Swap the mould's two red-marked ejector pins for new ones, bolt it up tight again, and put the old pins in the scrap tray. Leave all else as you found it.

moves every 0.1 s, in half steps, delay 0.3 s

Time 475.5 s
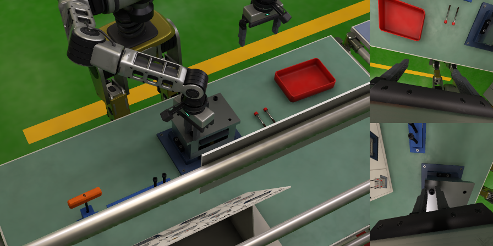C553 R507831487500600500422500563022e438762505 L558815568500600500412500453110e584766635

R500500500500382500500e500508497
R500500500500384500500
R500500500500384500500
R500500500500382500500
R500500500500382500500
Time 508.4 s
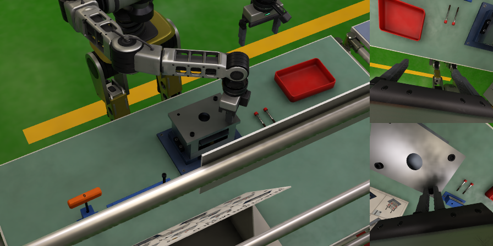C553 R534830501500600500536500593012e463776512 L558815568500600500412500453110e584766635

R500502497500602500500
R500502497500616500500
R500502497500620500500
R500502497498620499500e502488501
R501502498498620499500
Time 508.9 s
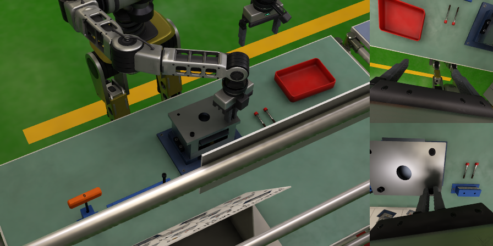C553 R534830501500600500581500559012e463776512 L558815568500600500412500453110e584766635

R501502498500620500500
R501502498500620500500
R501502498498618499500
R500502497498618499500
R501502498500618500500
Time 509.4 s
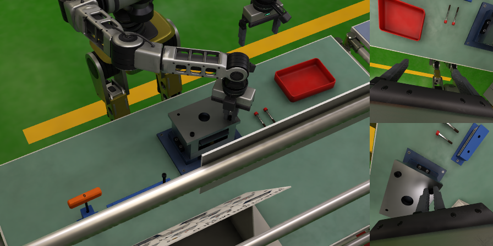C553 R534830501500600500589500455012e463774513 L558815568500600500412500453110e584766635

R501502498500618500500
R501502498497620500500
R501502498499620502500
R501502498500618500500e503486505
R500502497498618499500
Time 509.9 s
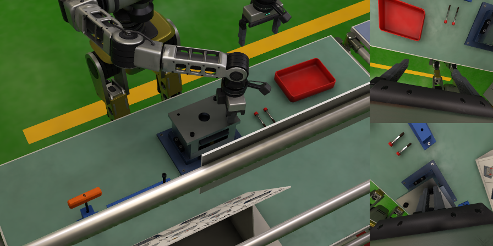C553 R534830501500600500503500400012e463773513 L558815568500600500412500453110e584766635

R501502496498618499500
R501502496500618500500
R501502496499618502500
R501502496499618502500
R500502497497618500500
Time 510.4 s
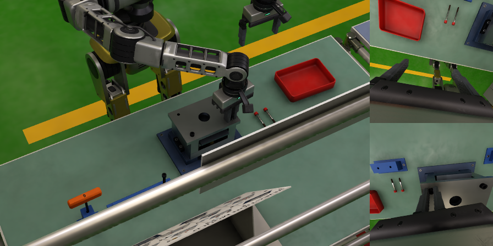C553 R534830502500600500413500451012e463770514 L558815568500600500412500453110e584766635

R500502497497620500500
R500502497500620500500
R500502497500618500500
R500502497500618500500
R500502497499610502500e507484511
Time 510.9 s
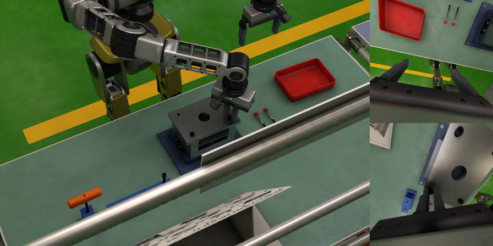C553 R534831502500600500416500554012e464767515 L558815568500600500412500453110e584766635

R500502497499570502500
hold
R500502497500504500500
hold
R500500500
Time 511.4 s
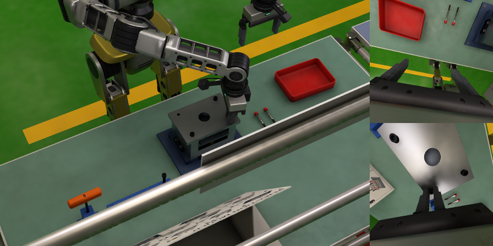C553 R534831502500600500485500599012e465764517 L558815568500600500412500453110e584765635

hold
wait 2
R500502497500484500510
R500502497500464500500
R501502498500430500500
R500500500500400500500
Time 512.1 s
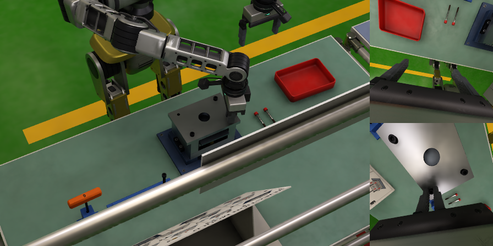C553 R534831502500600500486500599012e465764517 L558815568500600500412500453110e584765635

R500500500500386500500
R500500500500382500500
R500500500500382500500
R502500501500382500500
R500500500500382500500
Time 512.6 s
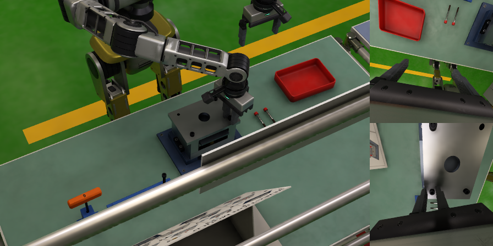C553 R534831501500600500426500567022e464766516 L558815568500600500412500453110e584765635

R500500500500382500500
R500500500500382500500
R500500500500382500500
R500500500500382500500
R500500500500382500500
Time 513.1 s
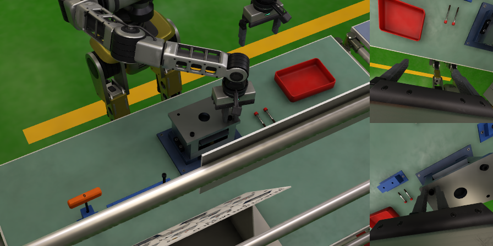C553 R534831501500600500406500466022e464770514 L558815568500600500412500453110e584765635

R500500500500384500500
R500500500502384501500e502502501
R500500500502382501500
R502498501500382500500
R500500500500382500500
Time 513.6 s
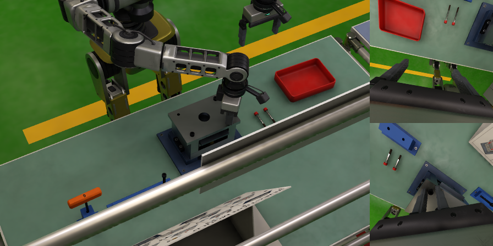C553 R534831501500600500485500401022e463772513 L558815568500600500412500453110e584765635

R500500500500382500500
R500500500500382500500
R500500500500382500500
R500500500502382501500
R500500500502382501500
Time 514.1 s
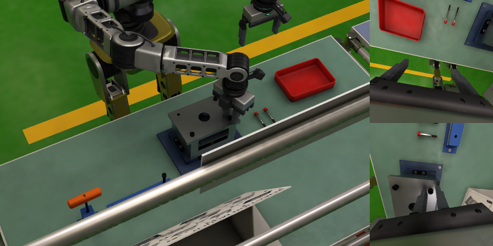C553 R534831501500600500580500440022e463774513 L558815568500600500412500453110e584765635

R500500500500382500500
R500500500500382500500
R500500500500382500500
R500500500500390500500
R500500500500430500500
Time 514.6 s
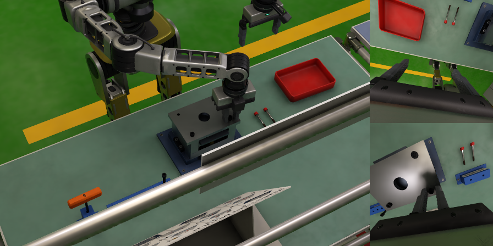C553 R534830501500600500591500542022e463776512 L558815568500600500412500453110e584765635

hold
hold
R500500500
R500500500500502500478
R500500500500516500500
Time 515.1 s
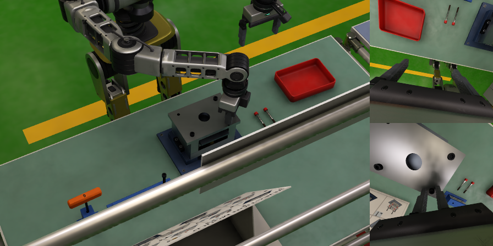C553 R534831501500600500538500593022e463777512 L558815568500600500412500453110e584765635

R500500497499536502500
R498500499500570500500e502490501
R498500499500600500500
R498500499500614500500
R498500499500616500500
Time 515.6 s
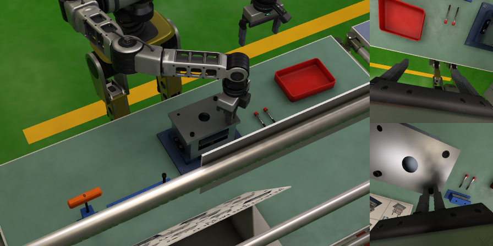C553 R534831501500600500555500584012e463777512 L558815568500600500412500453110e584765635

R500500500500618500500
R500500500499618502500
R501500498499618502500
R501500498498618499500
R501500498498618499500
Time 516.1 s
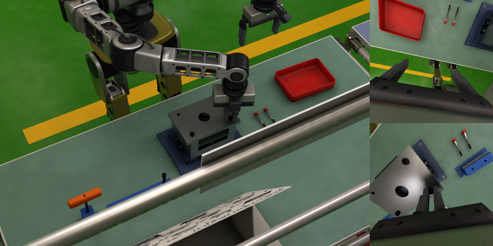C553 R534831501500600500600500495012e463775512 L558815568500600500412500453110e584765635

R501500498498618499500
R501500498498618499500e503486503
R501500498498618499500
R503500497498618499500
R503500497500618500500
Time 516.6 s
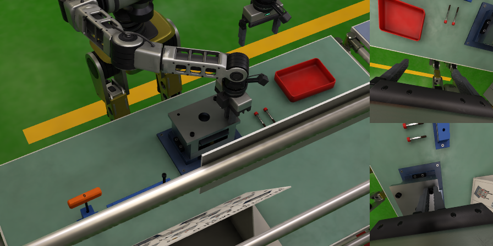C553 R534831501500600500543500410012e463774513 L558815568500600500411500453110e584765635

R503500497498618499500
R503500497498618499500
R503500497498618499500
R501500496497618500500
R501500496499618502500
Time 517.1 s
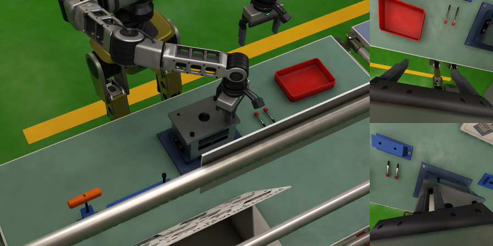C553 R534831502500600500440500420012e463771513 L558815568500600500411500453110e584765635

R501500496500618500500e502486507
R501500496498618499500
R501500496497618500500
R501500496499618502500
R501500496499618502500
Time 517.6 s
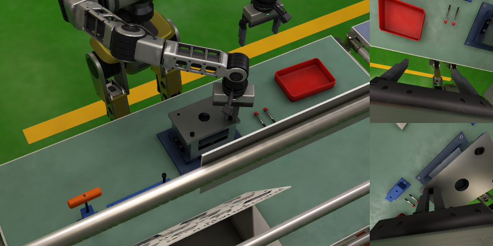C553 R534831502500600501401500514012e464769515 L558815568500600500412500453110e584765635

R499500494498618499500
R498500496498610499500
R498500496499570502500
R500500497499528502500
hold
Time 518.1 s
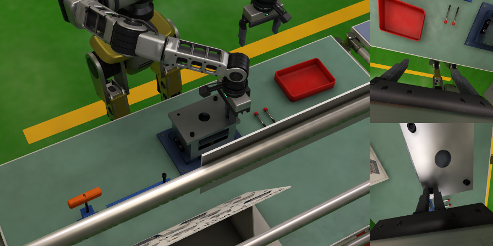C553 R534831502500600500465500594012e464766516 L558815568500600500412500453110e584765635

hold
R498500496500484500510
R500500497500462500500
R500500497500428500500
R502500501500398500500
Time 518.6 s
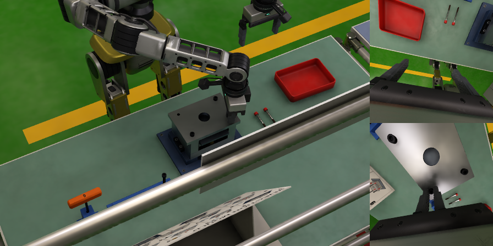C553 R534831502500600500486500599012e465765517 L558815568500600500412500453110e584765635

R500500500500384500500
R499500502500382500500
R499500502500382500500
R500500500500382500500
R500500500500382500500e500504497
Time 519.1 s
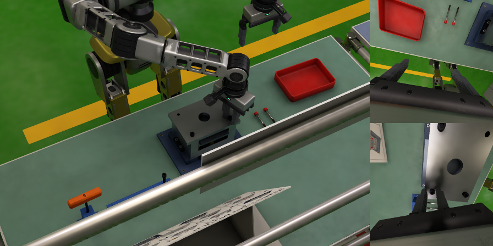C553 R534831501500600500419500559022e464767515 L558815568500600500411500453110e584765635

R500500500500382500500
R500500500500382500500
R500500500500382500500
R500500500500382500500
R500500500500382500500
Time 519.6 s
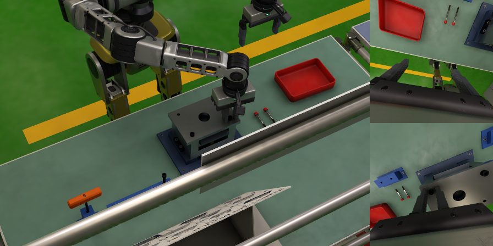C553 R534831501500600500410500456022e464769514 L558815568500600500412500453110e584765635

R500500500500382500500
R500500500502382501500
R500500500502382501500
R502500501500382500500
R500500500500382500500
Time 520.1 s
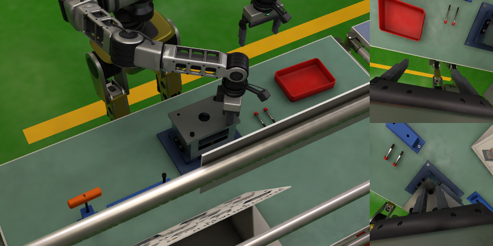C553 R534831501500600500497500400022e463772513 L558815568500600500412500453110e584765635

R500500500500382500500
R500500500500382500500
R500500500500382500500
R500500500502382501500
R500500500502382501500e503498503
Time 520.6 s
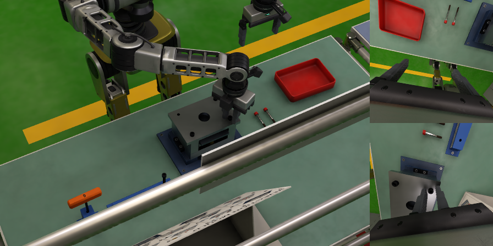C553 R534831501500600500587500450022e463774513 L558815568500600500412500453110e584765635

R500500500500382500500
R500500500500382500500
R500500500500382500500
R500500500500390500500
R500500500500430500500
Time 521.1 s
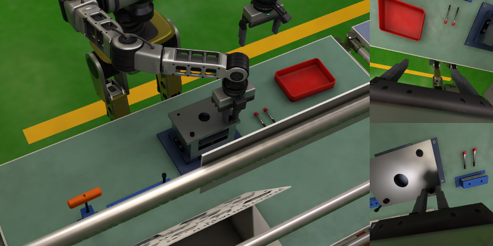C553 R534831501500600500585500553022e463775512 L558815568500600500412500453110e584765635

R500500500500474500500
hold
R500500500500500500500
hold
R500500500500502500478
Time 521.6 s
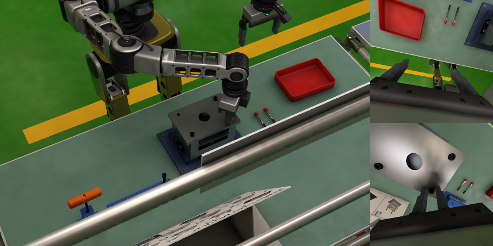C553 R534831501500600500537500593022e463776512 L558815568500600500412500453110e584765635

R500500500500516500500
R500500500500536500500
R500500497500570500500
R500500497500600500500
R500500497500614500500
R498500499500618500500
R501500498500618500500
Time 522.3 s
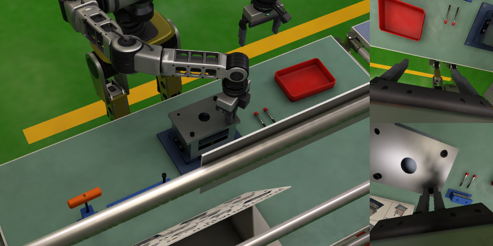C553 R534831501500600500560500580012e463776512 L558815568500600500412500453110e584765635

R501500498500618500500
R501500498500618500500
R501500498499618502500e501486506
R501500498497618500500
R501500498497618500500
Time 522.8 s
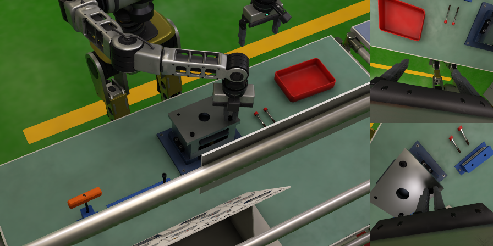C553 R534831501500600500599500486012e463775512 L558815568500600500411500453110e584765635

R501500498498618499500
R501500498498618499500
R503500497498618499500
R503500497498620499500
R503500497498620499500
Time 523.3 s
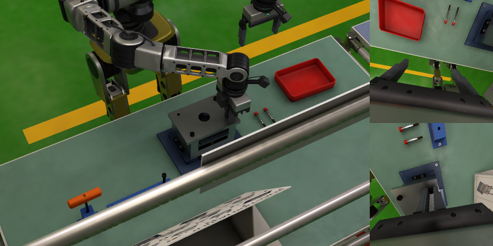C553 R534831501500600500534500406012e463773513 L558815568500600500412500453110e584765635

R503500497497618500500
R503500497497618500500
R501500496497618500500
R501500496498618499500e503484505
R501500496498618499500
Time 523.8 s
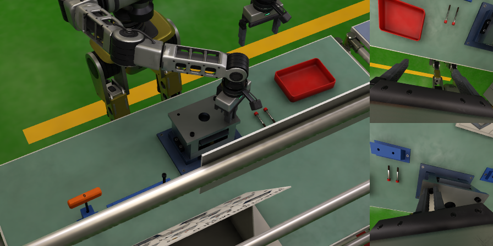C553 R534831502500600501433500426012e463771514 L558815568500600500412500453110e584765635

R501500496497618500500
R501500496499618502500
R501500496499618502500
R501500496497618500500
R501500496497618500500
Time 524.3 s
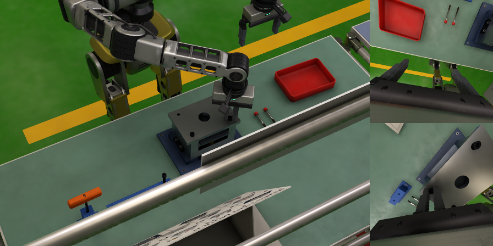C553 R534831502500600500403500525012e464768515 L558815568500600500412500453110e584765635

R500500497498610499500
R500500497498570499500
R500500497500528500500
hold
hold
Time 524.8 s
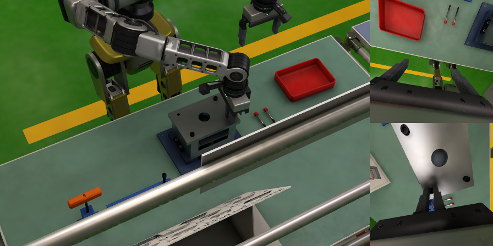C553 R534831502500600500474500597012e465766516 L558815568500600500412500453110e584765635

R500500497500482500510
R500500497500462500500
R500500500500428500500
R500500500500400500500
R499500502500384500500
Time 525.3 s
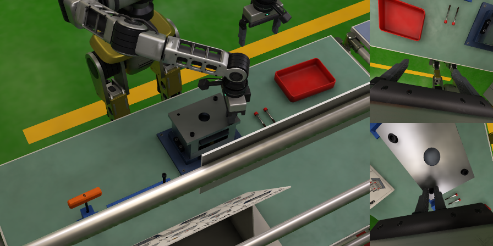C553 R534831501500600500482500598022e465765516 L558815568500600500411500453110e584765635

R500500500500382500500
R500500500500382500500
R500500500500382500500e500506497
R500500500500382500500
R502500501500382500500
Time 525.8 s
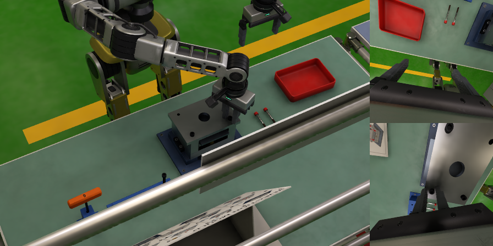C553 R534831501500600500413500549022e464768515 L558815568500600500411500453110e584765635

R500500500500382500500
R500500500500382500500
R500500500500382500500
R500500500500382500500
R500500500500382500500
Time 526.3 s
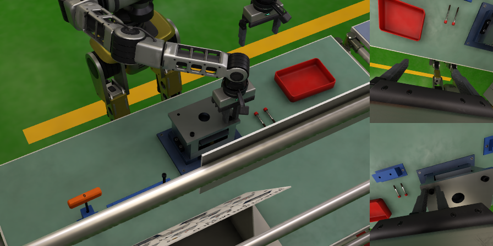C553 R534831501500600500415500447022e464770514 L558815568500600500412500453110e584765635

R500500500500382500500
R500500500500382500500
R500500500500382500500
R500500500502382501500e499500502
R500500500502382501500
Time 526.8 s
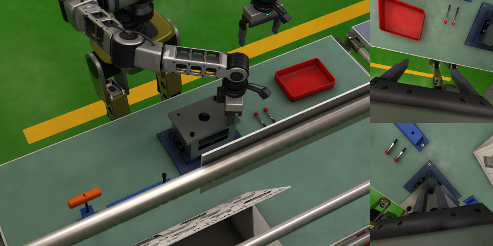C553 R534831501500600500507500400022e463773513 L558815568500600500412500453110e584765635

R500500500500382500500
R500500500500380500500
R500500500500382500500
R500500500500382500500
R500500500500382500500
